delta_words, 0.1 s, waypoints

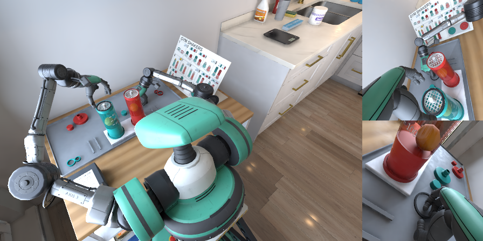R -258 785 797, 0 100 0, -79 0 -62, 10, tips 17 29 106, 18 65 107, 6 43 74, -10 40 66, -22 39 60. L -353 523 588, 2 100 0, -38 1 -93, 76, tips 15 -1 125, 24 -92 126, 6 -92 126, -10 -40 66, -21 -39 59. Base. Camera 786, -1 75 66, 100 2 0

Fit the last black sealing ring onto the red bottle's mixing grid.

R right 1 down 3 tipaway 0 close 1t500503500i500498501m500500500r500500500l500500500 L away 1 open 1t500500500i500500500m500499500r500500500l499500499 B500500500
